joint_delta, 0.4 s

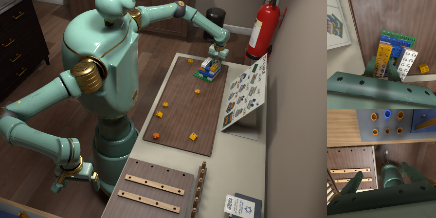R joints 106 131 -95 124 -134 118 -147, 157 -562 225, 0 0 -100, -99 -17 0, 110. L joints 91 58 -111 66 119 -78 102, 512 488 97, 0 1 -100, -95 31 0, 31. Torso joints 363. Base. Camera 546 -927 1091, -18 68 -72, 96 28 2

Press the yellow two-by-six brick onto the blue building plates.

L499500500499500501500513 B500500500
